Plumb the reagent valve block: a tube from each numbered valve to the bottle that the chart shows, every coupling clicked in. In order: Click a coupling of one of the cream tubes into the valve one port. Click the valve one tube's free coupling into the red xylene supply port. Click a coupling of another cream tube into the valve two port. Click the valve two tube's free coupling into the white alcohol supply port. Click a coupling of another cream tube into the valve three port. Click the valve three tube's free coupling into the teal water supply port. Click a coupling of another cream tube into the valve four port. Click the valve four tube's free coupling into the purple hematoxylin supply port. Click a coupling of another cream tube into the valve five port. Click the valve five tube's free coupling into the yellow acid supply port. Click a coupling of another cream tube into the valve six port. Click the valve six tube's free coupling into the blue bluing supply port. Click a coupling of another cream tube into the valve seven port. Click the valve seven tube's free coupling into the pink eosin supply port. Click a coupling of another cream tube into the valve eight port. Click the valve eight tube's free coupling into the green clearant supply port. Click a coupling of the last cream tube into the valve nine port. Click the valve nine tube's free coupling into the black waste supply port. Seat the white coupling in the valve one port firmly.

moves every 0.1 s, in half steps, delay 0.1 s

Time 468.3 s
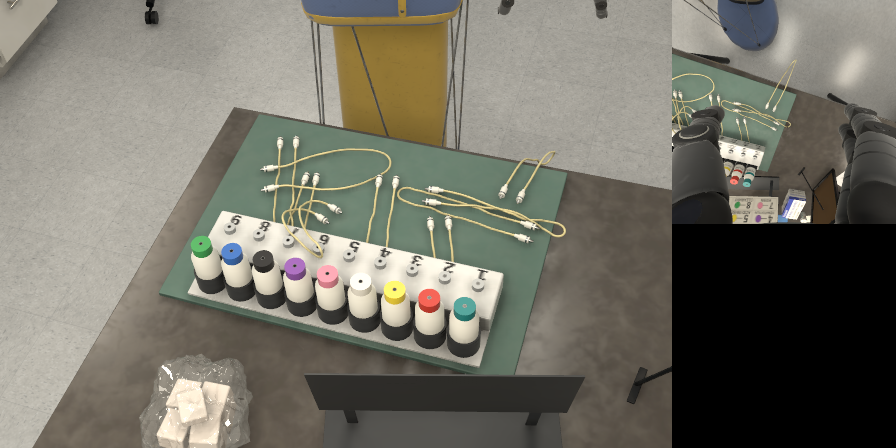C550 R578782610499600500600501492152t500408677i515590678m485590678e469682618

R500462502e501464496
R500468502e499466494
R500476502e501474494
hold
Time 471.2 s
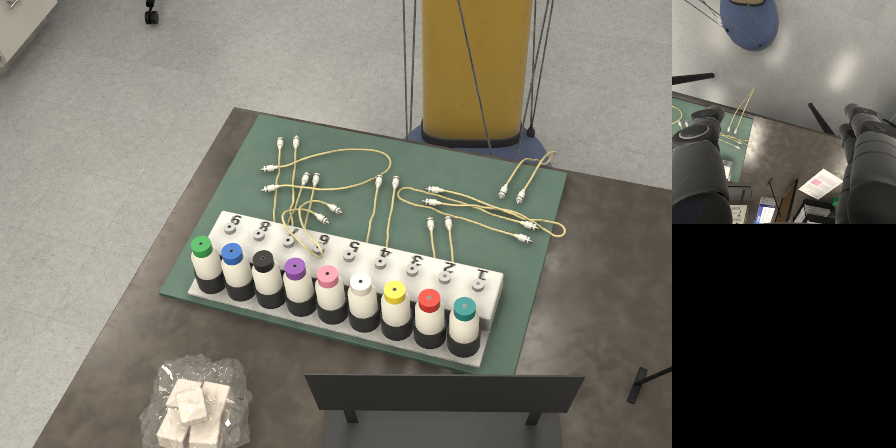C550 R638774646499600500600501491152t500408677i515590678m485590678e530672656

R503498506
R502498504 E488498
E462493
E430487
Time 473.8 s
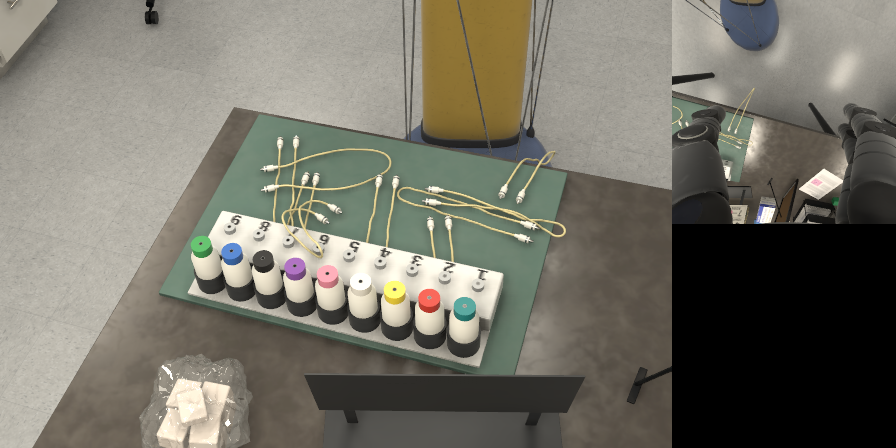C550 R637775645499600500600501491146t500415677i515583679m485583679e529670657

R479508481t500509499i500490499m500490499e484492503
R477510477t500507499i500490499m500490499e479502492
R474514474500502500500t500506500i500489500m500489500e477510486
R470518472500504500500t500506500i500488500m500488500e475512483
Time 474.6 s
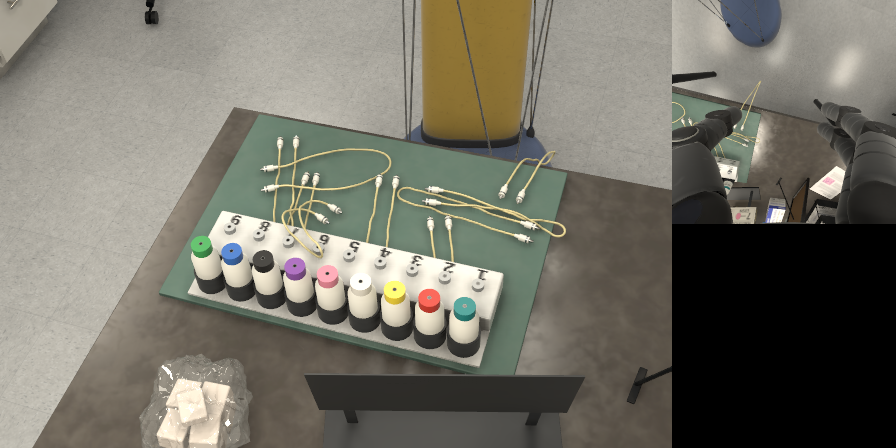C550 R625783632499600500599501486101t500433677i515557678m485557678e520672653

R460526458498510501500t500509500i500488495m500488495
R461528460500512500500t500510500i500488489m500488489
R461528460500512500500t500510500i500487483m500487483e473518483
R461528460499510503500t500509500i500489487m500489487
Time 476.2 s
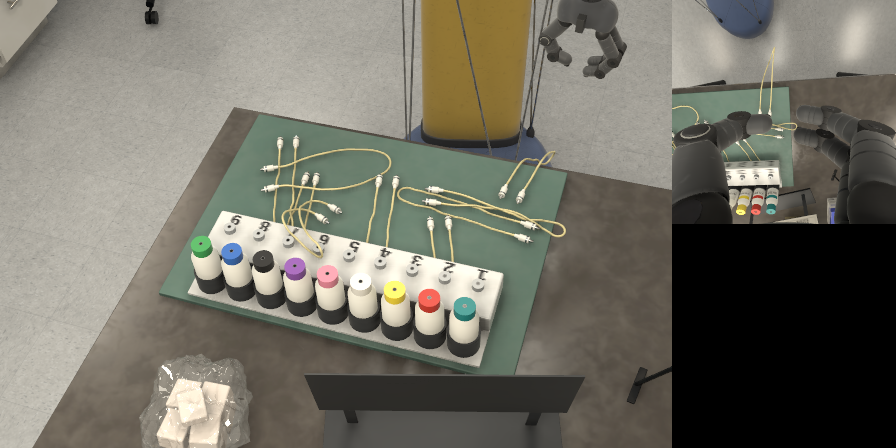C550 R589812595498600502589502455026t500475658i515523660m485523660e496692638

R468538466498510501500
R469540468498512501500
R469542468498512501500
R468542466498512501500
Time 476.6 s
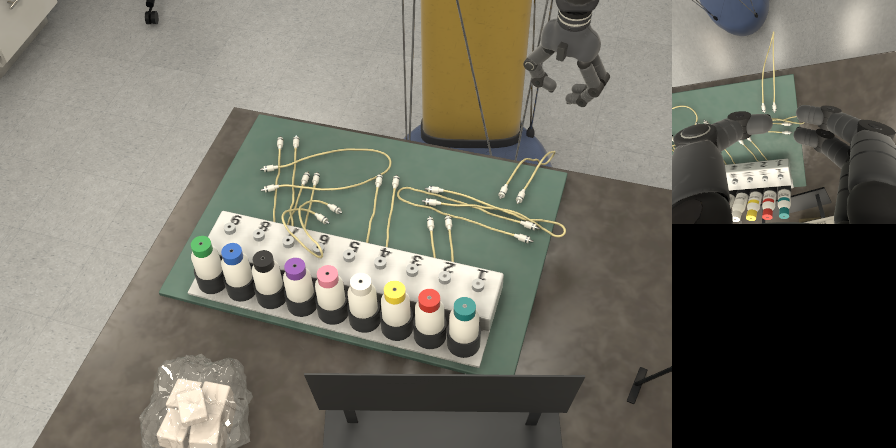C550 R581821587498600501585503447026t500475659i515523660m485523660e492698635

R470544467500512500500
R471544469501512502500
R472546471499512503500
R475546472498512501500
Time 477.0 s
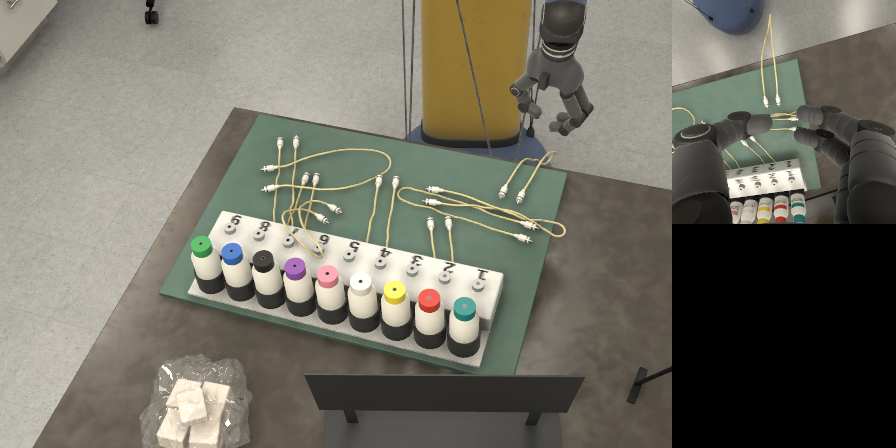C550 R573833578497600502579504439026t500475659i515523660m485523660e488708630

R475546474498512501500
R477544477498510501500
R480540480498506501500
R485536485498504501500
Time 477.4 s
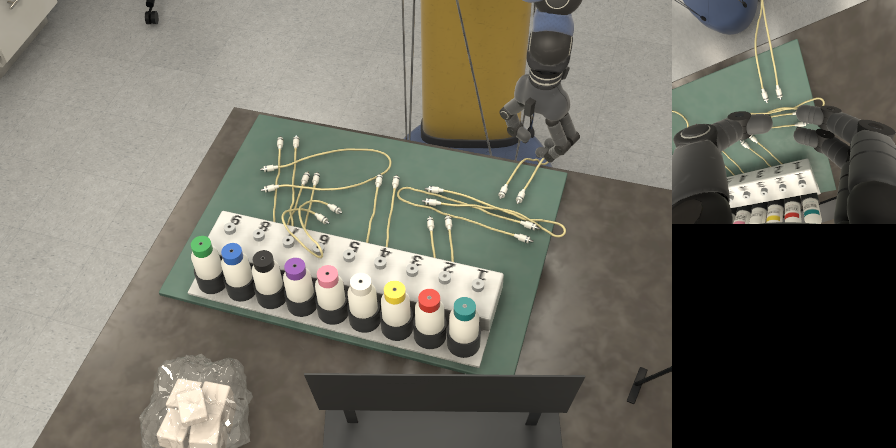C550 R568842573497600502574504433026t500475659i515523660m485523660e486714628

R489534490498504501500
R492530492
R495526493
R497524497500500500500
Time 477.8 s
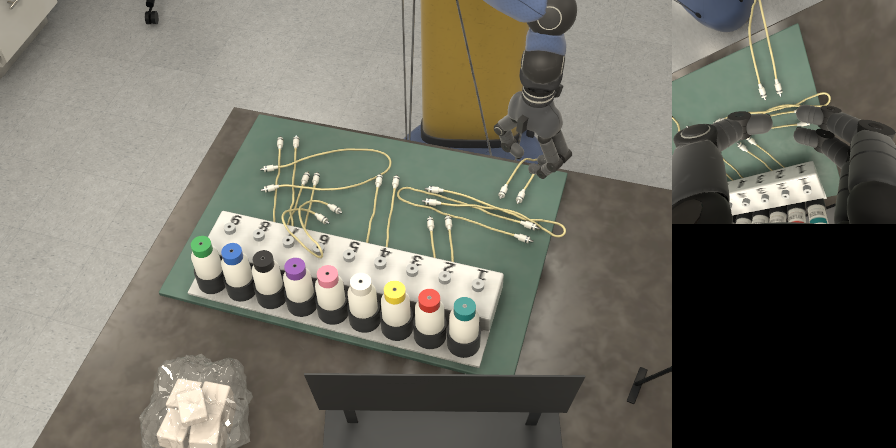C550 R566850570497600502573503432026t500475659i515523660m485523660e485720626

R500518500
R501508502
hold
hold
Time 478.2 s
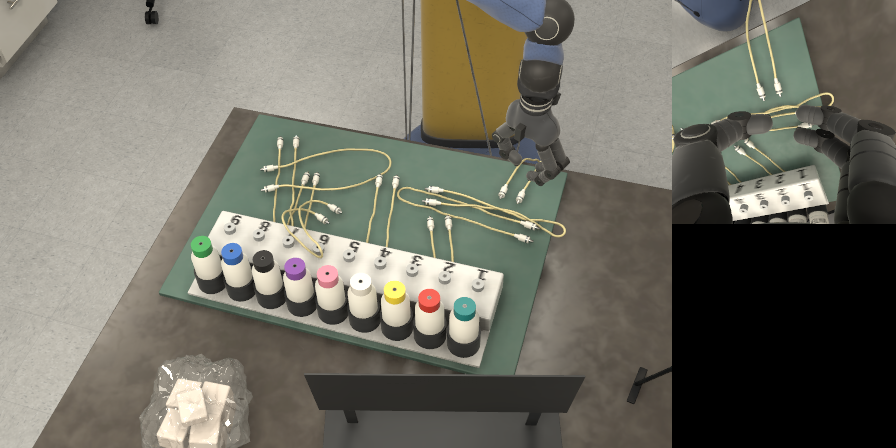C550 R565853570497600502573504432026t500475659i515523660m485523660e485723625

R503498501
R503502503
R506514513
R508530523
R509548531e503528492
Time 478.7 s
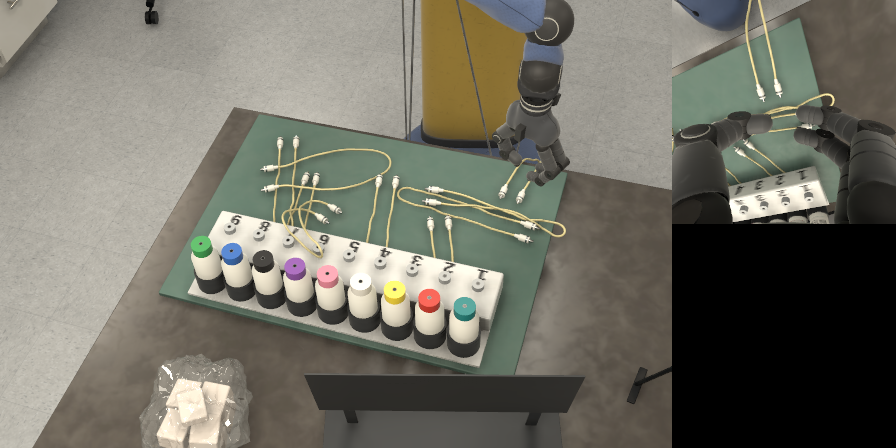C550 R565855571497600502573503432026t500475659i515523660m485523660e485724625

R512560532500502500500
R511564530
R509566526
R505556517
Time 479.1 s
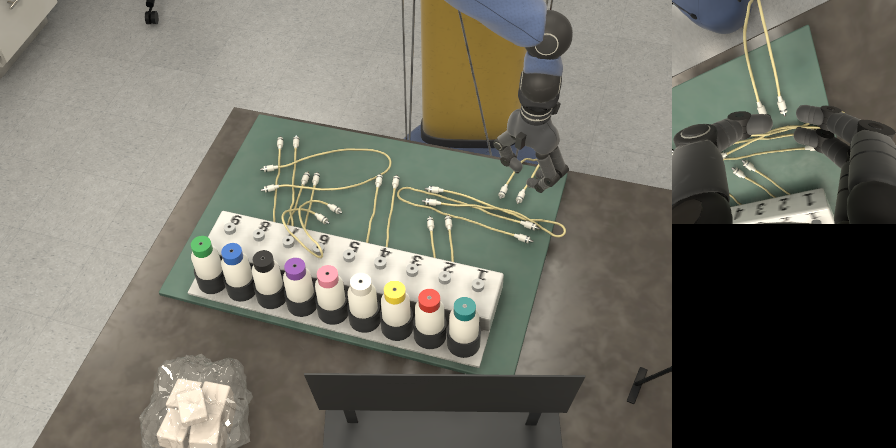C550 R567868577497600502572504431026t500475659i515523660m485523660e485731623

R502546510e508534492
R502536506e508526494
R503530503e507524495
R503522503
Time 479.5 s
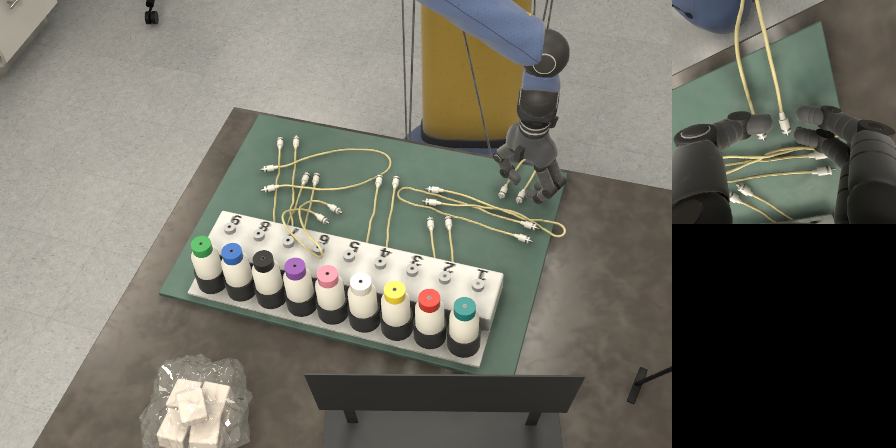C550 R568879579497600502573504431026t500475659i515523660m485523660e486739621

R503516503t500504500i500496500m500496500
R502512504t500505500i500495500m500495500
R501508502i500495500m500495500
R501504502t500503500i500495500m500495500
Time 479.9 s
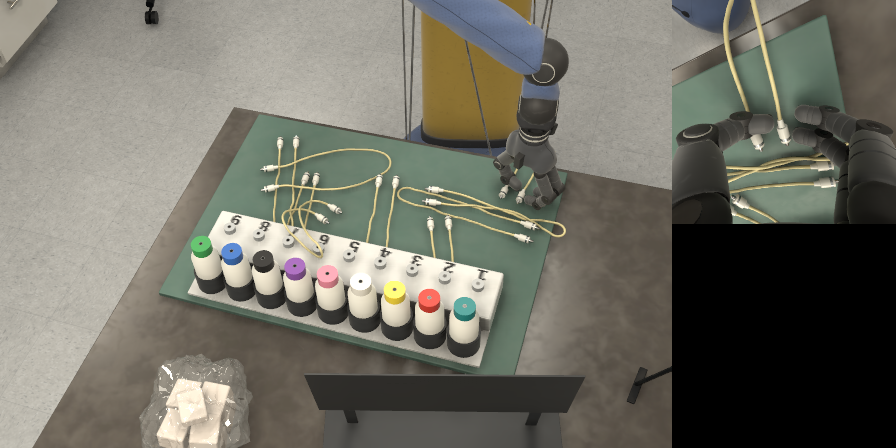C550 R568884579497600502573504431020t500478658i515521660m485521660e487742621

Rt500503500i500495500m500495500
Rt500503500i500495500m500495500
Rt500504500i500495500m500495500
Rt500504500i500495500m500495500
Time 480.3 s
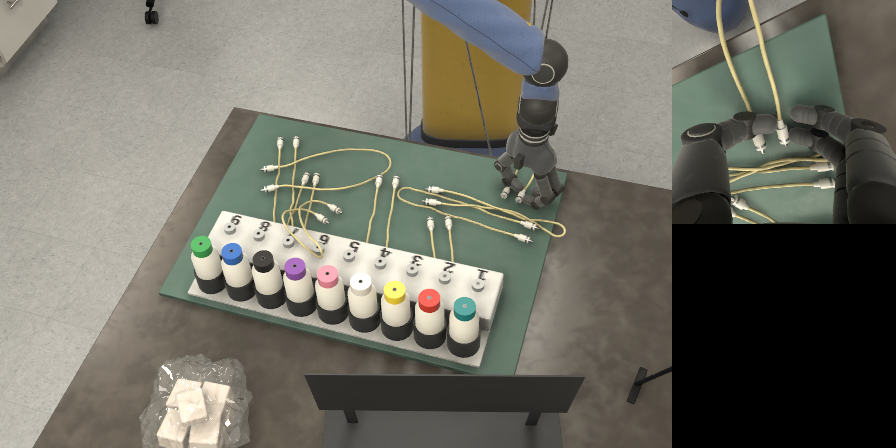C550 R568884579497600502573503431012t500481659i515516660m485516660e487742621

Rt500499500i500495500m500501500
Ri500495500m500501500
R501500502i500495500
hold
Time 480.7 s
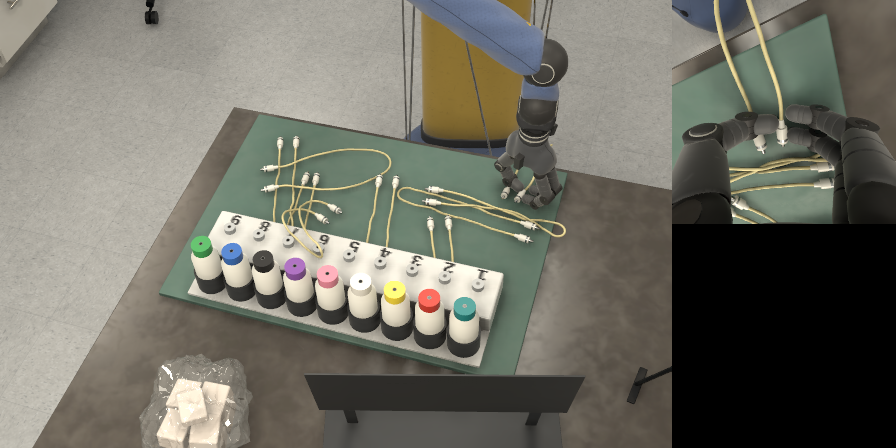C550 R568884579497600502573503431008t500482659i515511660m485515660e487742621

R502498504i500495501
hold
Rt500502500i500501500
Rt500506498i500498498m500497499
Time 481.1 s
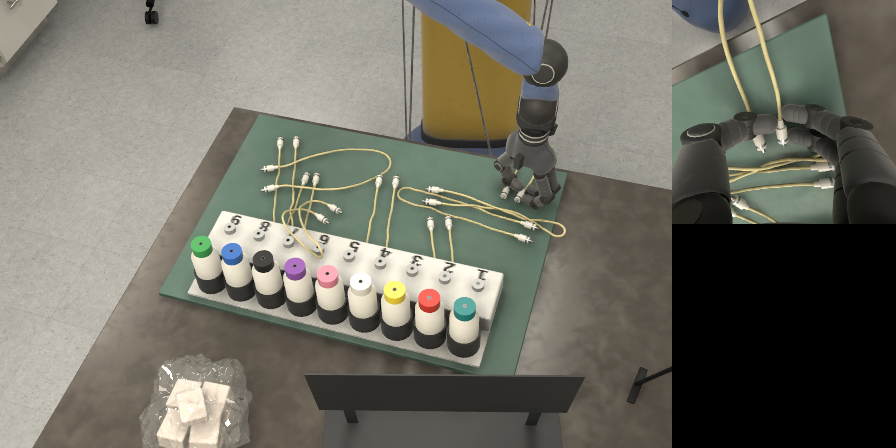C550 R568884579497600502573503431007t500481659i515506660m485515660e487742621

R502498504t500509496i500496497m500494498
R501492502t500510495i500493496m500492497
R501484502
R503476501t500508496i500493497m500493497
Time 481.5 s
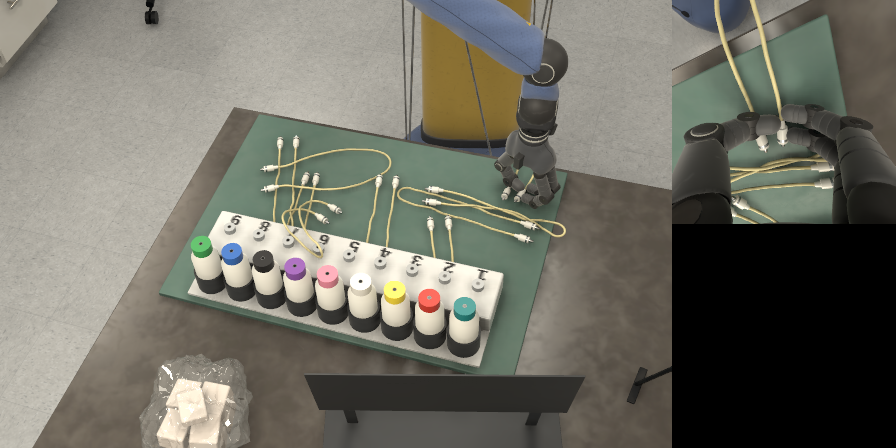C550 R568883579497600502573503431002t500485658i515505659m485514660e486742621

R503470501
R503462501t500508496m500492497
R501458502i500493496e498474505
R501472502t500506497i500495497m500494497
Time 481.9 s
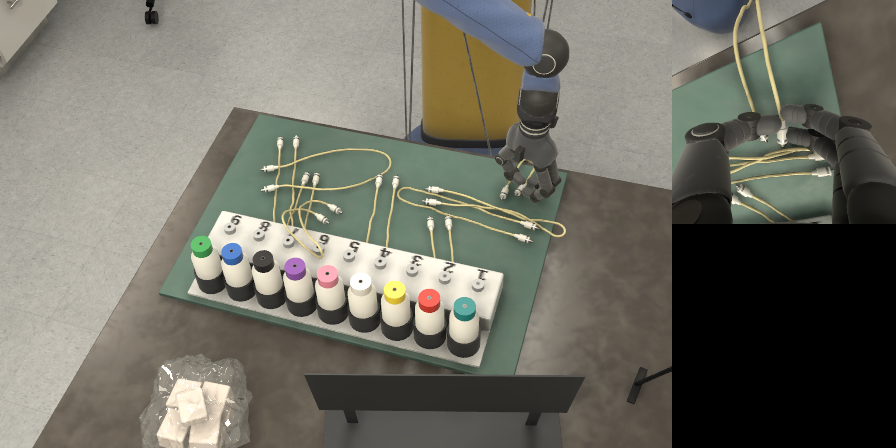C550 R568877579497600502573503431001t500486658i515505660m485514660e485738621

Rt500504498i500496498m500496498
R503498501
Rt500504498
hold
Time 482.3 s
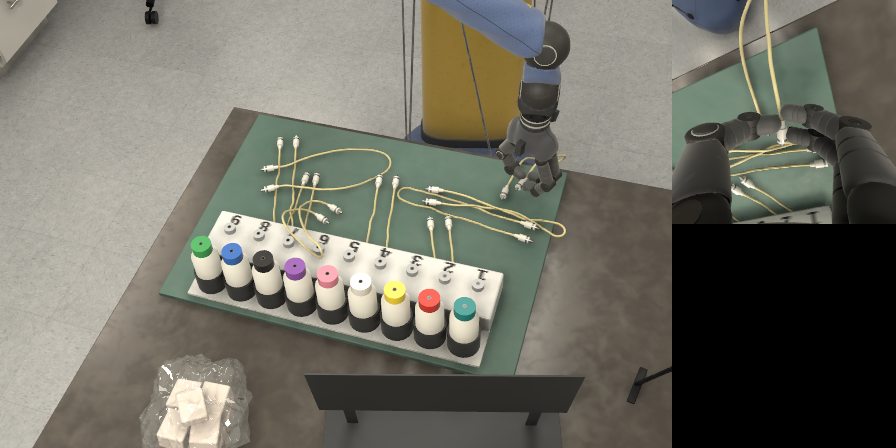C550 R568874579497600502573503431002t500485658i515505661m485514660e485735622

hold
R502496504
R504494505
hold
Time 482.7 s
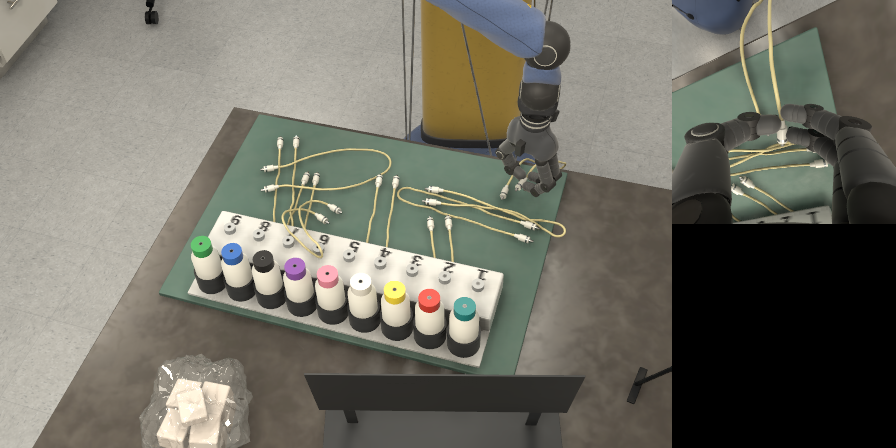C550 R568874579497600502573503431002t500485658i515505661m485514660e485735622

hold
hold
hold
hold
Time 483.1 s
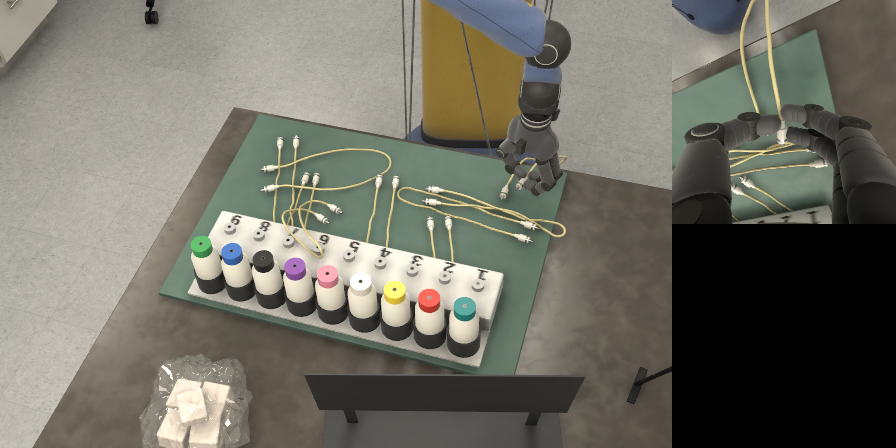C550 R568874580497600502573503431002t500485658i515505661m485514660e485735622

hold
hold
hold
hold
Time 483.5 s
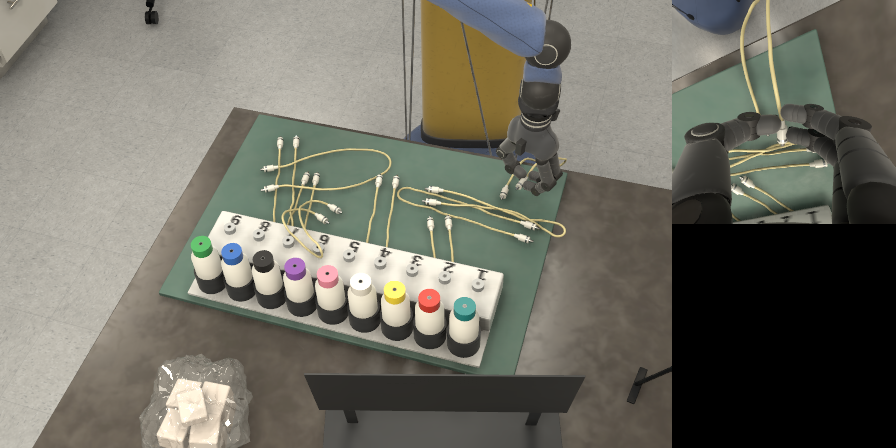C550 R568874580497600502573503431002t500485658i515505661m485514660e485735622

hold
R501478502t500505498m500495498
R501456502t500506497i500494496m500494497
R500436500498500501500
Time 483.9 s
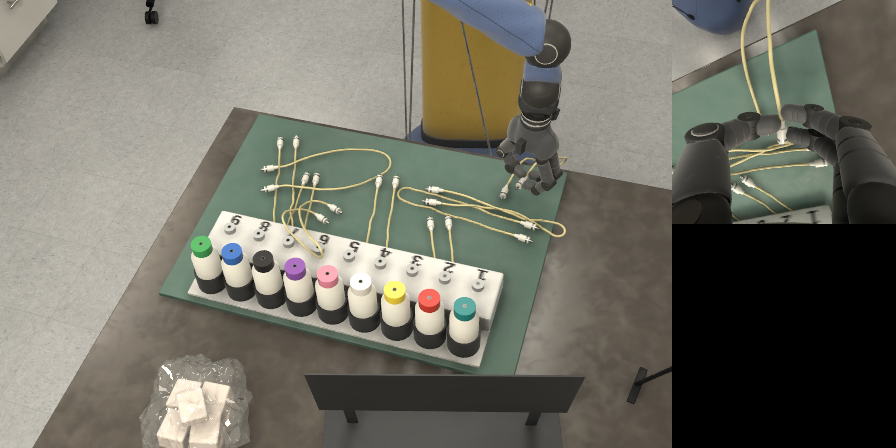C550 R568872580497600502573503431002t500485658i515505661m485514660e485734622

R497426499494500501500e489452514
R492418491481496497500e470438522
R484420483472492495500
R477434477466492491500
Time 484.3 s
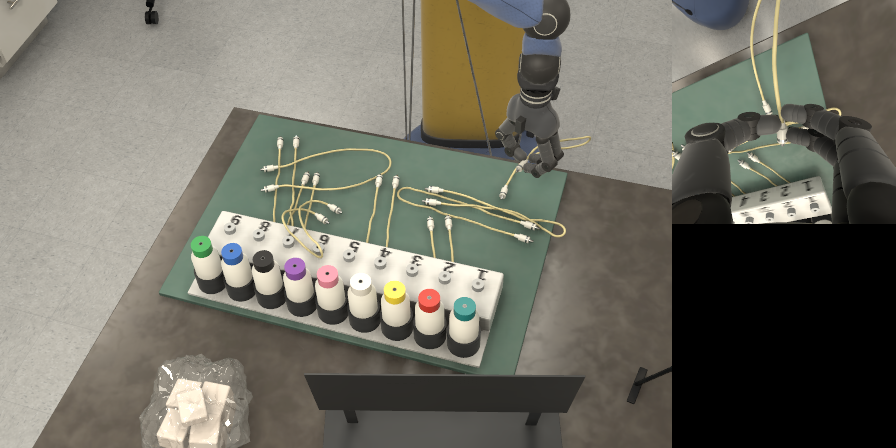C550 R566855577498600491574495433002t500485658i515505661m485514660e477719627

R475452472462492488500
R471466464461492484500t500507497m500493497
R469472459462492482500t500509495i500492495m500492496e407502527
R465478454462492482500t500510495i500491495m500491496
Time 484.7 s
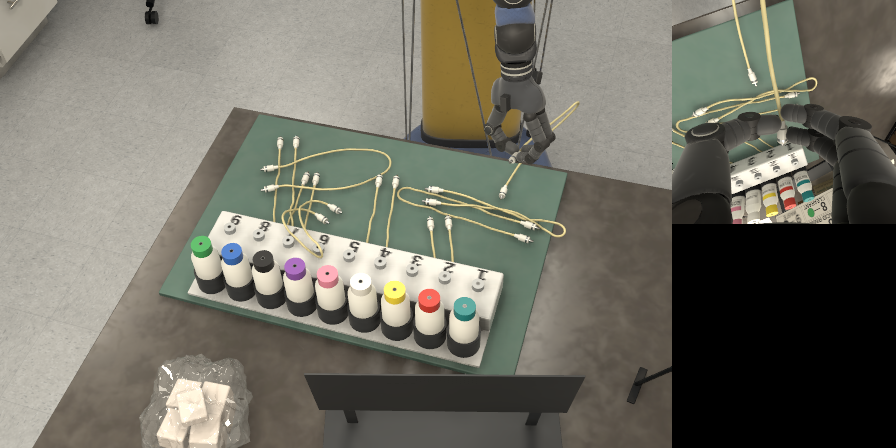C550 R561845571507594467576473441001t500485658i515505661m485513660e463716632

R464484448463494479500t500511494i500490494m500490495
R462490447465504474500t500512493i500489493m500489494
R462496447471514469500t500513492i500488492m500488493e402568525
R468498451480526463500m500488494e416570523
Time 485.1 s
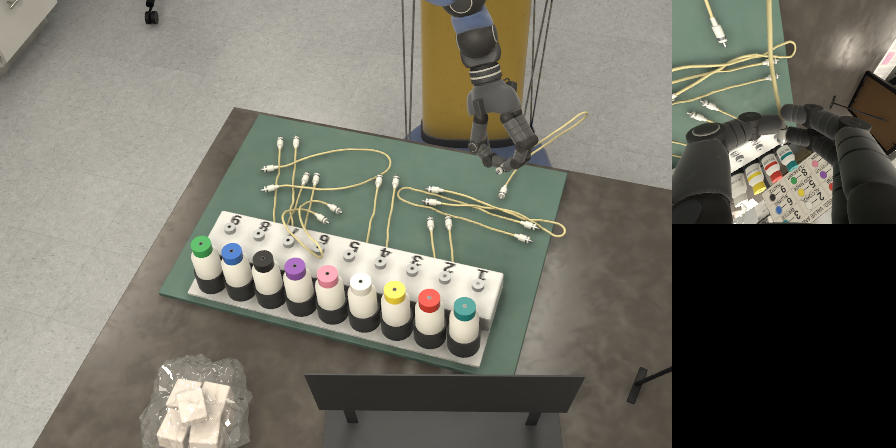C550 R553842559522580444571448453000t500486658i515505661m485513660e443722638

R475500458486534458500e431580517
R480504465490536456500e437582516
R482504469493536453500e444578518
R482504469494536452500e451582517
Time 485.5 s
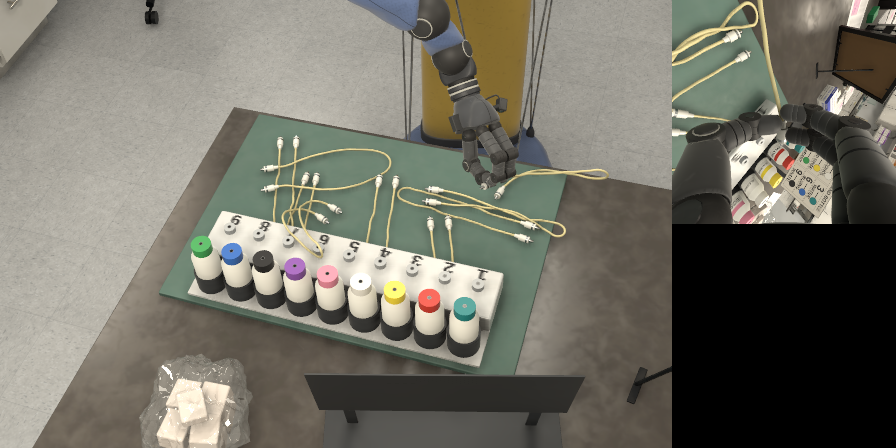C550 R547841548529564429535424446000t500486658i515505661m485513660e426740642

R482506469494536452500e457582517
R484508468494534452500e464586513
R486510467494532450500e469586514
R486510467492532451500
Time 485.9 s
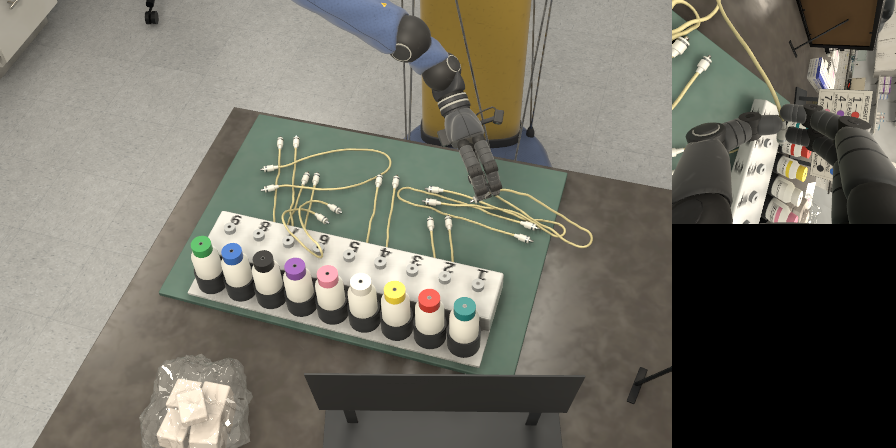C550 R543842541529553420497417444000t500486658i515505661m485513660e420752644

R486510469492532451500
R489510470491530449500e492582508
R489512470489530450500e500576504
R490512472487528451500e509582500
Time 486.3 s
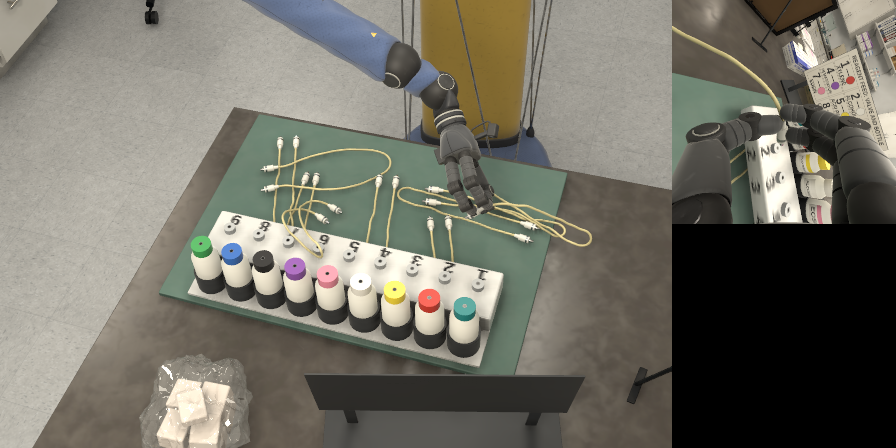C550 R539844532525537411449426455000t500487658i515505661m485513660e417772647

R492514473487526449500e513580501
R492514473487526449500e523580497
R494514472487524449500e532582493
R497514473488522446500e537576490
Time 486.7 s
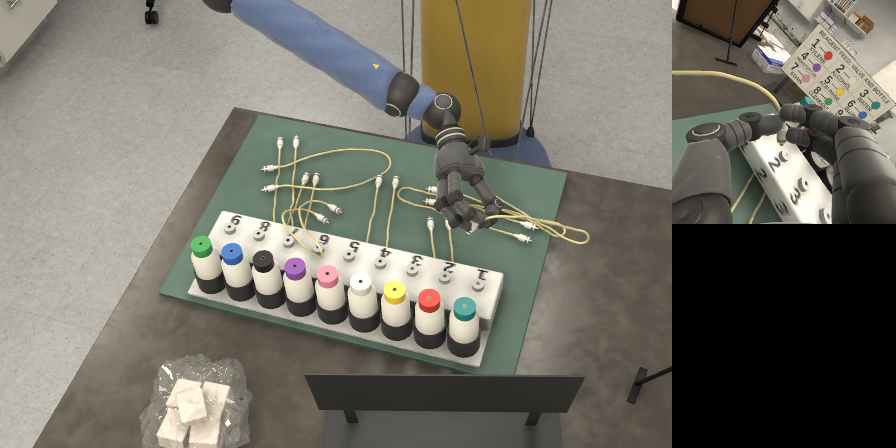C550 R537846526518524405421446471000t500487657i515504661m485513660e419785647

R497514473487520445500e539578494
R499514472489518446500e539582498
R499516472490514448500e538578501
R501516467492510456500e535580506
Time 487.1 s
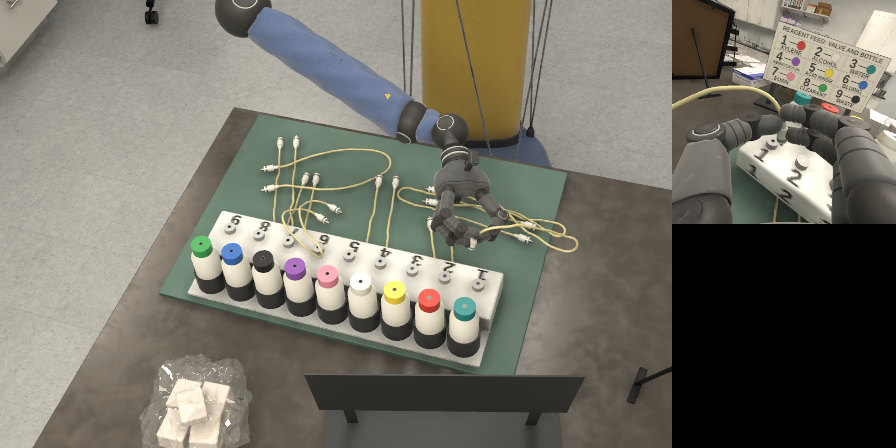C550 R536849520510512401403481487000t500487657i515504661m485513660e426800646

R503520462494508466500e536586513
R503516462496504480500e531576515
R505512465e525558513
R505506481e515534509
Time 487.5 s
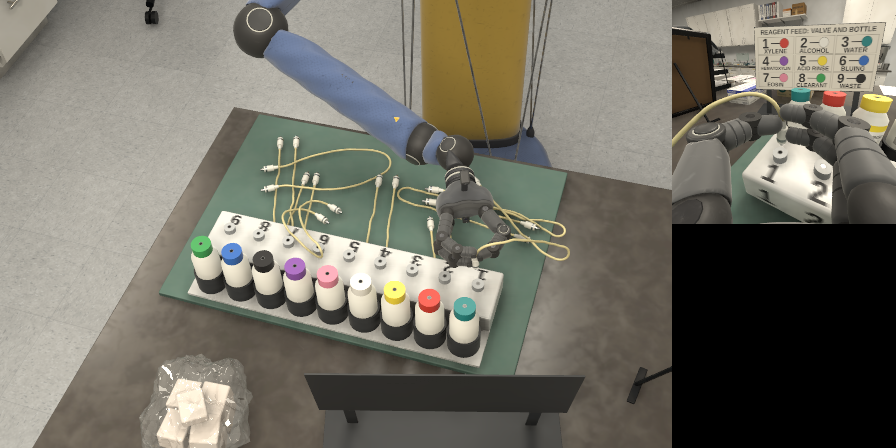C550 R536853510507506400400507493000t500487657i515504661m485513660e434819649

R505502496
R504498500500500500500t500511494i500490493m500489495
Rt500509496i500492495m500491496
R503498503
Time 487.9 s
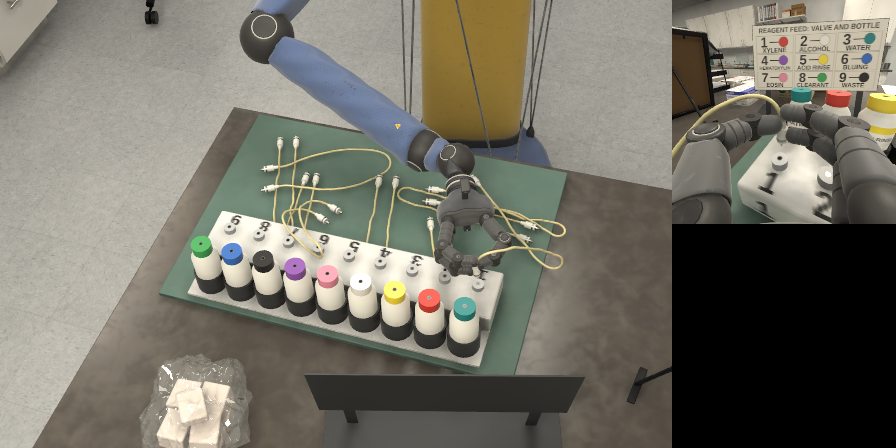C550 R536853508507506400400507493000t500487657i515504661m485513660e434820649

Rt500506498i500494496m500494498
hold
Rt500506497
Rm500493497
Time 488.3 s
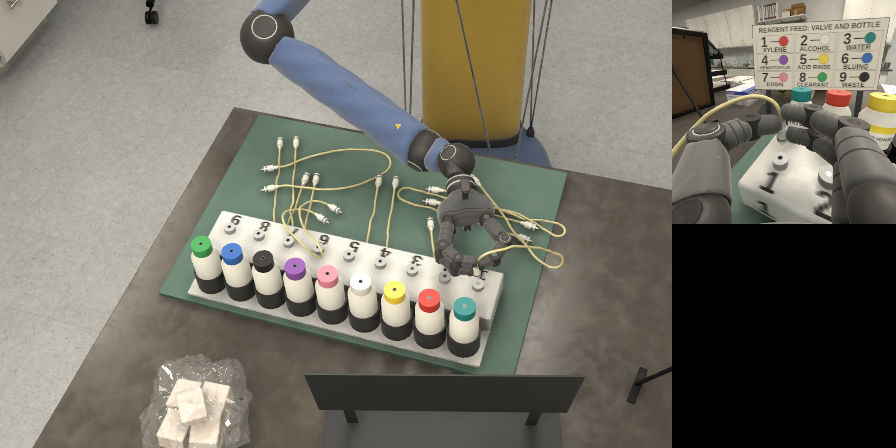C550 R536854508507506400400507493000t500486658i515505662m485513661e434821649

hold
hold
hold
hold
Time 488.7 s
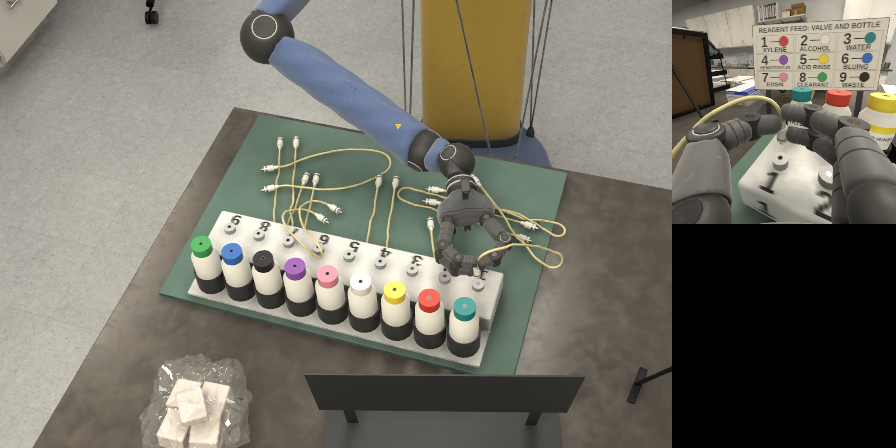C550 R536854508507506400400507493000t500486658i515505662m485513661e434821649

hold
R503498503501500502500
R507512506508500508500e500516509
R508524509514500511500e502530514
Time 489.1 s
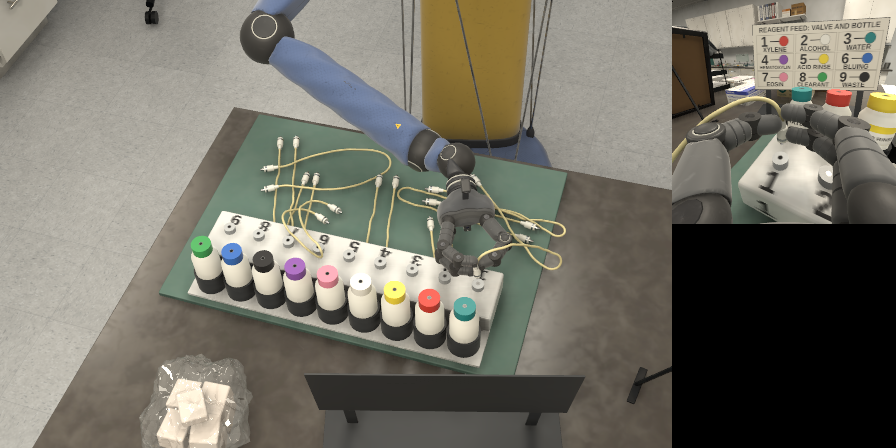C550 R536854508507507401400506493000t500486658i515505662m485513661e434822650

R506520508510500509500e503534516
R503510503e506530513
R504508498e509528511
R504508494e512526508
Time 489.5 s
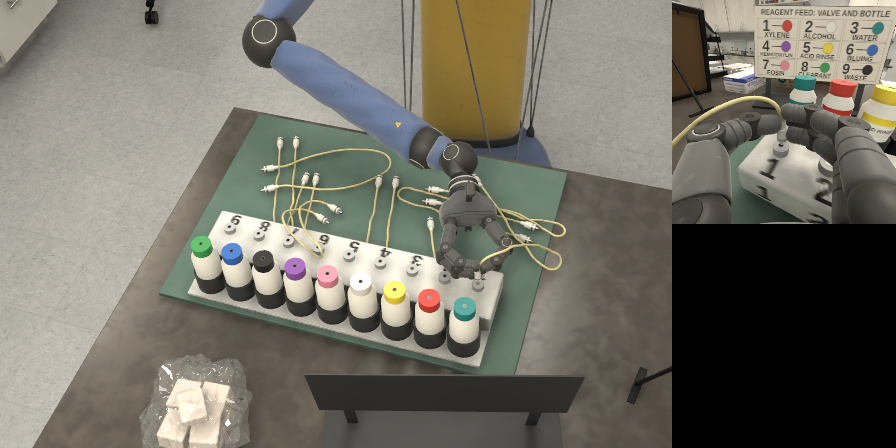C550 R537859509507513401400502494000t500486658i515505662m485513661e435828653

R503510497
R503514501t500507497i500493495
R502518499504500500500t500509496i500492494m500492496
R502524499509500500500t500510495i500490493m500491495e506524513
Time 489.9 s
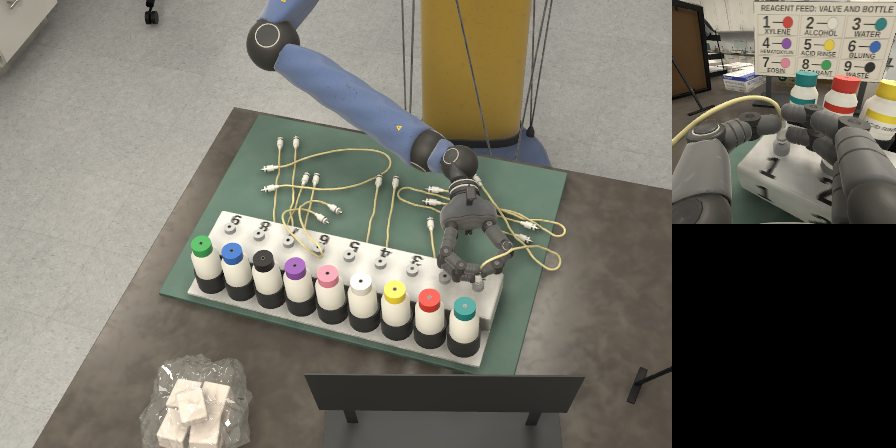C550 R537860508507513401400502494001t500486658i515505662m485513661e436830653

R500526500507500501500t500511494i500489493m500490495e507532517
R501528502t500512493i500489492m500489494e509530516
R500520500t500513493i500488492m500488494e508520508
R500518500
